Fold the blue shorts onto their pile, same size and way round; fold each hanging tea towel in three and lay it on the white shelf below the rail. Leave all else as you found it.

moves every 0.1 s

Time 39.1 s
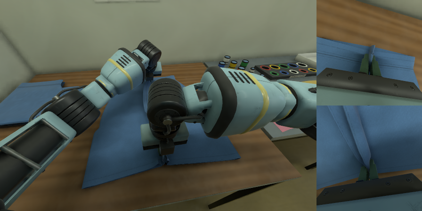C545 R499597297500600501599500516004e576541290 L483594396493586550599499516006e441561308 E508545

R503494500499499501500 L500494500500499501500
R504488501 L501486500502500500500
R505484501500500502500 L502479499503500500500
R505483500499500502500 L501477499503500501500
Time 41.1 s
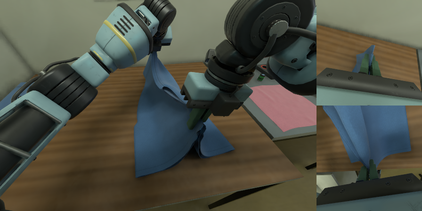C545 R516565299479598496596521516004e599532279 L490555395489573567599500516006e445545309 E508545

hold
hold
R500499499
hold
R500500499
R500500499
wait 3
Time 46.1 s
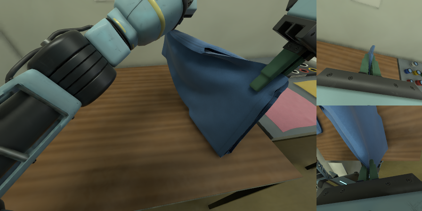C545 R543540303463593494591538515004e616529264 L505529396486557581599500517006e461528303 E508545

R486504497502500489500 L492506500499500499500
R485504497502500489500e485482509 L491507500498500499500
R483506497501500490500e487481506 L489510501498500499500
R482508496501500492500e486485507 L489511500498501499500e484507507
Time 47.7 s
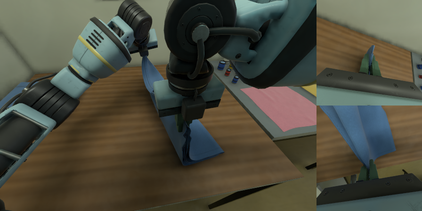C545 R510565298507600501598493517004e582518284 L481558394501572570597482516006e429555309 E508545

R482520497501500494500 L484523498497501493500e477517495
R482520497502500493500 L484524497497501493500
R481521496502500492500 L483525497497501492500
R480522497501500492500 L482526498497502492500
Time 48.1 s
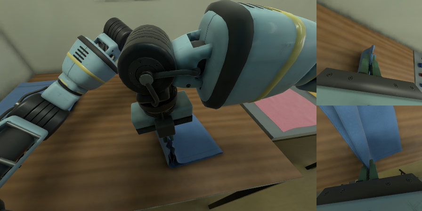C545 R501576296520598503597480516004e569520288 L472571392512574566594471516006e419564307 E508545

R480521497501500492500 L482525498496502492500
R481520497502500493500 L483525498496502491500
R483520497502500493500 L484523497497502491500
R484519497501500493500e470511502 L485522497498501492500
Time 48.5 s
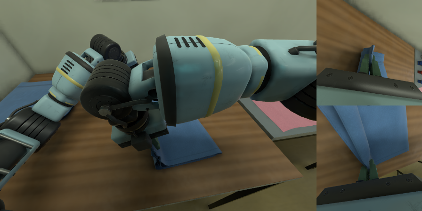C545 R493585295531595505594469516004e554523290 L465581391524575561590460515006e411572302 E508545

R486515498501500494500e474511501 L487519498498501494500
R488513498501500496500e480510500 L490516499498501494500e488508492
R492509499501500497500e486509501 L493510499498501495500
R495506499501500498500e491508500 L495507499
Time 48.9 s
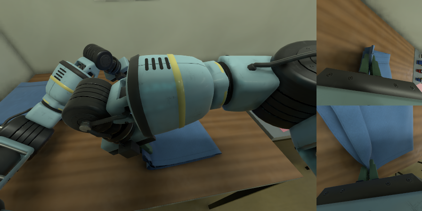C545 R488590294537593506592463515004e545528290 L461588391530575559587453515006e405576299 E508545

Re497508501
hold
L500501500
hold
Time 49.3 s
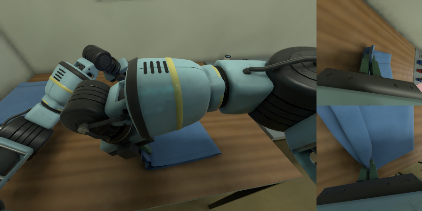C545 R488591294537593506592463515004e544530290 L460588391530575559587453514006e405577299 E508545

R500500500500500499500 L500501500500500499500
hold
hold
hold
hold
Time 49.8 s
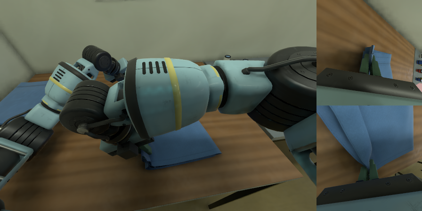C545 R488591294537593506591462515004e544530290 L460588391531575559587453515006e405577298 E508545

Le494493501
Le488484503
Le485481502
Le486480502
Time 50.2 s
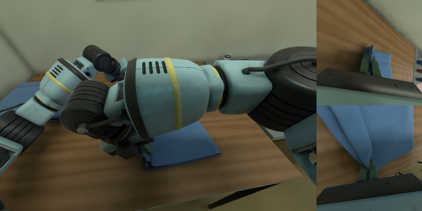C545 R488591294537593506591462515004e544530290 L460588391530575559587453515006e400572299 E508545

Le488480502
L500500500e489479502
Le491479502
Le492479502
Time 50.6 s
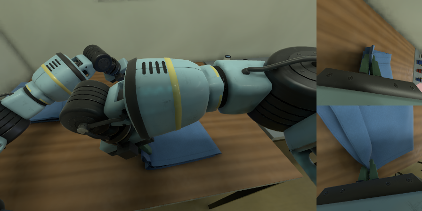C545 R488591294537593506591462515004e544530290 L461588391531575559587453515006e396563300 E508545

Le493479502
Le495479502
L500500500e495478501
Le497480501
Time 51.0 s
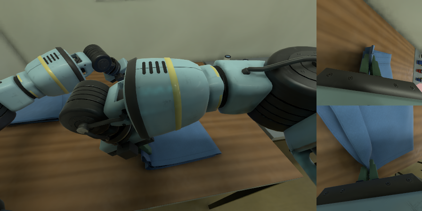C545 R488591294537593506591462515004e544530290 L460588391531575559587453515006e393553301 E508545

Le498480501
L500500500e499478501
Le500479501
L500500500499501500500e501480501
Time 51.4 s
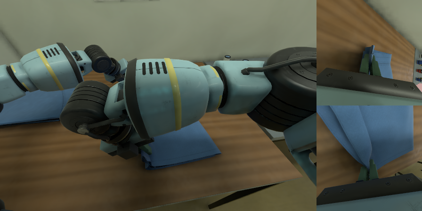C545 R488591294537593506591462515004e544530290 L460588391531575559587453514006e392544301 E508545

Le502483501
L500500500500500500500
hold
hold
L500500500
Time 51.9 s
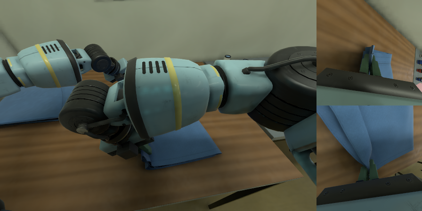C545 R488590294537593506591462515004e544530290 L460588391531575559587453514006e393539301 E508545

hold
hold
Re502512502
Re502522503
Re501524502
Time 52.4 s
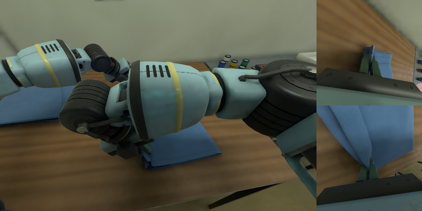C545 R488590294537593506591463515004e545535291 L460588391531575559587453514006e393540301 E508545

Re499525501
Re500521501 L499501500
R497501500500500500500 L497502500
R493500500500500501500 L495500499500500499500
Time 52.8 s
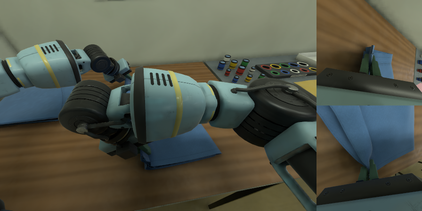C545 R487591294537593506592463515004e544543291 L460588391531575559587453514006e392540301 E508545

R490501498500500502500 L491500498
R488502497500500503500 L488502498500500498500
R487502498499500503500 L488502499
R487501498499500503500 L488502498500500499500
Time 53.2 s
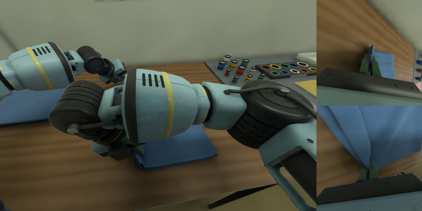C545 R482591293533594505593466515004e541543291 L455589390532574559586451514006e388541299 E508545

R490501498500500503500 L491501498500500499500e493499496
R494501499500500502500 L494500499e495496496
Le498498498
R499500500
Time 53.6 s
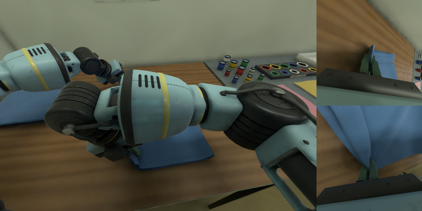C545 R479592293531595505594469515004e540544291 L453589390533574559586450514006e386540297 E508545

hold
hold
L500500500
R500500500500500500516 L500500500501500500514
L499500500501500500512
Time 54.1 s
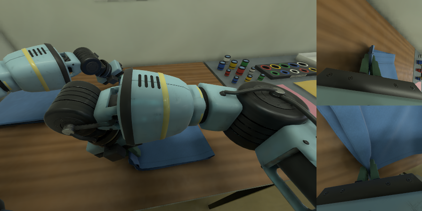C545 R479592293531595505594469515014e540544291 L453589390533573559586450514013e386540297 E508545

R500499500
hold
hold
hold
R499500500500500500520e499504500 L500500500500500500518
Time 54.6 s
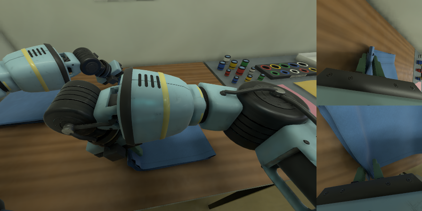C545 R479591293531595505594469515020e540544291 L452589390533573559586450514018e386540297 E508545

R499499500e500507500 L500499499
R499497500500500500532e500504500 L499497498500500500522
R498491500500500502500e501494500 L497493495
R497486500499500503516e502487500 L496490492500500499512
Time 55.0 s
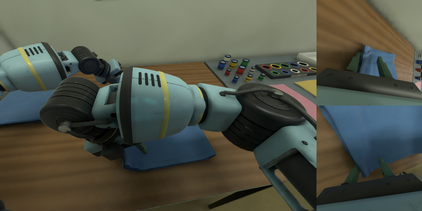C545 R479589293529595505594470515053e539544290 L452588388533573559586450514047e385540296 E508545

R496480501499500505500e506482501 L494486489
R495477501499500507514e509478501 L493485487499500500511
R495476501499500507500e509473499 L492483487
R496478502499500507504e509475499 L493482488500500500505
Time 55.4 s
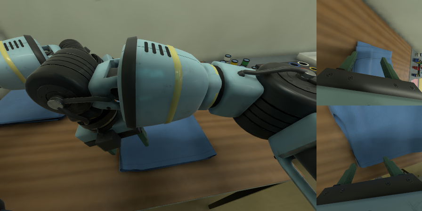C545 R477580293521598504597479516080e542534290 L449581383533573559585450514070e380537293 E508545

R499483503499501507500e511484499 L493486488500501501500e491494493
R501487504499502506504e512488500 L493490489498502503505e494492494
R503487505499503506500e514482498 L495485491498504505500e498491497
R506490505499505505503e516484498 L494490489497506507505e496493498
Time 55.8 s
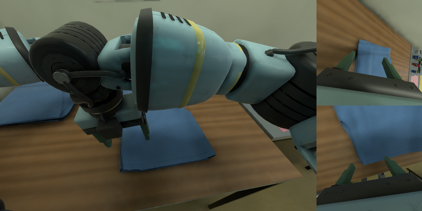C545 R477574295511599502598489513087e547527290 L446575378532576557588454512080e377534290 E508545

R508488506499506506500 L493487489497507507500e498491497
R509488506499507506504 L493488489496508509505e501490499
R511489507499509506500 L493488490496509510500e503490501
R512490508499510505504 L494489490496510511505e504489501
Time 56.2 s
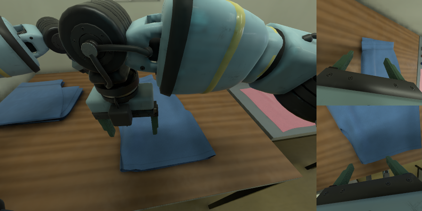C545 R481569298502600500600498502094e556524290 L443570374528582549594466503090e376531289 E508545

R513491509499510505500 L493489490495511511500
R513491509499511505504 L493490490495512512505
R514492509499511505500 L495489490495512512500
R515493509498511505504 L495491489495512511505
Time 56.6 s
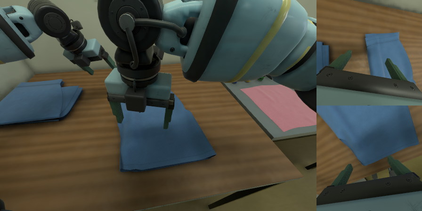C545 R487564302495600499599505486102e564524289 L440565369521590539598483488100e379526290 E508545

R514494510498511504500 L495492490496512510500
R514495510499511504503 L496494490496511509505
R513496510499511504500 L498495490496511508500
R513496511498511503500 L500496489496511507500
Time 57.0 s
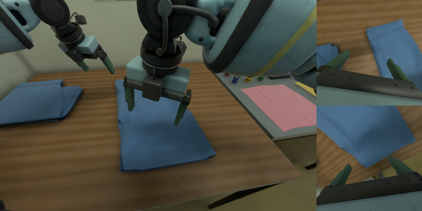C545 R493562306488599498594511469109e572525288 L439562364514594530596495471110e381523291 E508545

R513497511498510503500 L500497488497511506500
R514498512498511503500 L500498487497512505500
R515498513497512504500 L502498487496513504500
R516498515497513504500 L503498486496513504500
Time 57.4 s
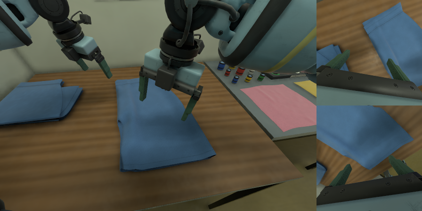C545 R499561311482598497587514453109e579527287 L439561359511597523589501454110e381522291 E508545

R516499516496514504500 L503499485496514505500e501495499
R517499516496514504500 L503499484495515505500e502493499
R517498517496514503500 L504498483495515504500
R517498517495514503500 L504498483495515504500
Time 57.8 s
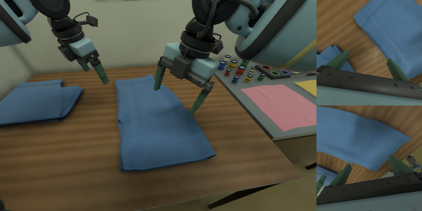C545 R506560318476597495576515437109e585529285 L440560352509598516578503438110e382520290 E508545

R517498517495514504500 L504498484496515504500
R517499517495514504500 L504499485496515504500
R516499516495514504500 L504499486496514504500
R514499515496512503500 L503499487496513503500
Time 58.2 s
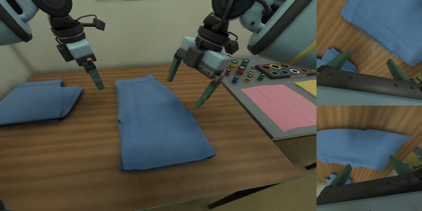C545 R514560326469595493557513419109e589531284 L442560345505600507559503420110e383520291 E508545

R513499514497511502500 L503499487496511503500
R512499513497510502500 L503499489496510503500
R510499510497508503500 L503499491497509502500
R507499508497506502500 L502500493498507502500
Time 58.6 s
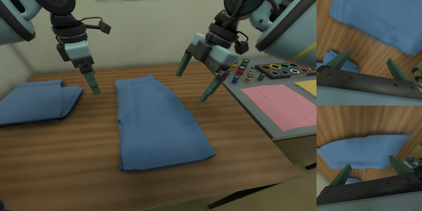C545 R519559331464593494544511411109e591532283 L443559340502600502546501411110e384519292 E508545

R505499506498504501500 L501500495498505501500
R503500503500503500500 L501500497
L500500499500501500500
R500500500500500500500
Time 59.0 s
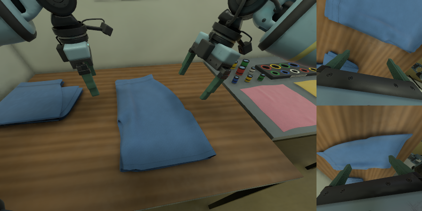C545 R521559333463593494539510409109e591532283 L444559338500600500541500409110e384519292 E508545

L500500500
hold
R500501501 L502501500500500501500
R499503503499501501500 L505503499
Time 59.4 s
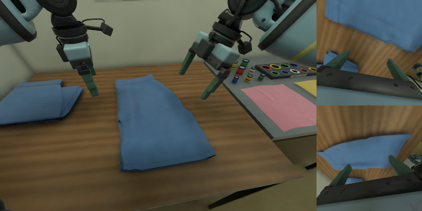C545 R521559333463593494540510409109e591532283 L444559338500600500541500409110e384519292 E508545

R497506505498502502500 L510506497499502502500e508496504
R495511507498502503500 L516511496498503504500
R493515510497503503500 L522515495498504505500
R492518512496504503500 L526518494499504506500
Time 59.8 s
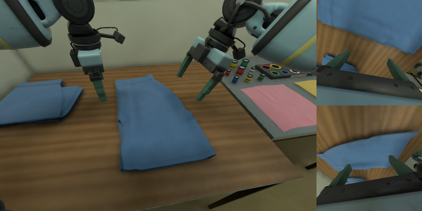C545 R518564336460591492536508407109e589535285 L451564337495600498537500407110e390518295 E508545

R492520512496504504500 L528520493499505506500
R492521511496504504500 L528521493498505506500
R493520510497504504500 L525521494498505506500
R493519508497504504500e496509502 L520520495498504505500e523502510
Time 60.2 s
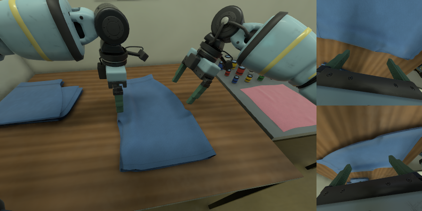C545 R515573341454588489530504405109e585540286 L463573334485599496530501405110e402520302 E508545

R494519505498504503500 L515519497498503504500
R496518502498503502500 L510518498499503503500
R497519500498502501500 L508518499499503502500
R497519500499502501500 L507519499499502502500
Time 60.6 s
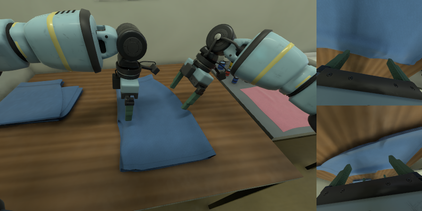C545 R513581342450586488525501403109e585545287 L468581333479598495526500403110e409523305 E508545

R497519499499502501500 L505519499499502502500
R498518499 L504518499499502501500
R498516500499501501500 L504515500500502501500
R499511500 L503511500
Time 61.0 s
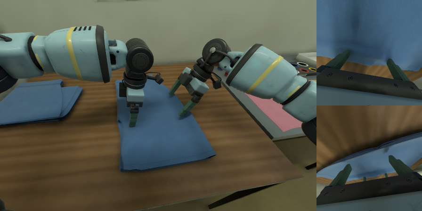C545 R512589342449585488523500403109e585550286 L470589333477597495523500403110e412527306 E508545

R500507500 L502507500
R500503500500501500500 L501503500500500500500
L500501500
R500500500
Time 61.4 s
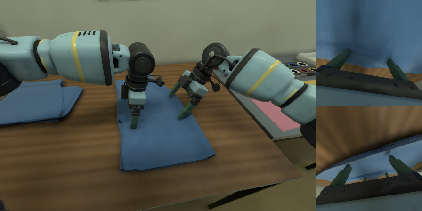C545 R512591342448585488522500403109e585551286 L470591333476597495523500403110e413528307 E508545

hold
L500501500
R500502500 L500502500
R500504500 L500504500
R500506500 L500507500
